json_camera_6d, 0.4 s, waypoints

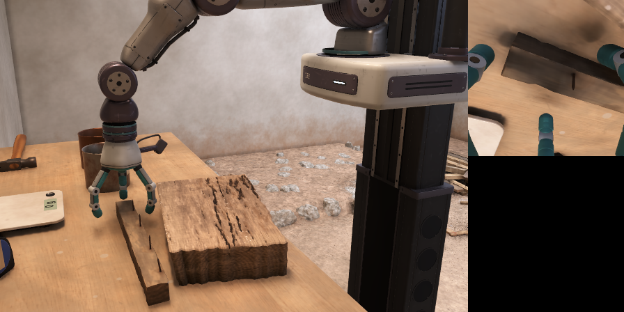R -206 90 843, -2 96 28, 24 28 -93, 89, tips 0 -52 123, 44 26 123, -44 26 123. Camera 1246, 0 -96 -29
{"arm": {"position": [-0.206, 0.090, 0.843], "rotation": [0.971, -0.048, 0.235, 0.239, 0.278, -0.930], "gripper": 0.089, "thumb": [0.000, -0.052, 0.123], "index": [0.044, 0.026, 0.123], "middle": [-0.044, 0.026, 0.123]}}

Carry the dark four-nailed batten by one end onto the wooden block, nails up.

{"arm": {"position": [-0.206, 0.101, 0.847], "rotation": [0.971, -0.046, 0.236, 0.239, 0.279, -0.930], "gripper": 0.090, "thumb": [0.000, -0.052, 0.123], "index": [0.045, 0.026, 0.123], "middle": [-0.045, 0.026, 0.123]}}
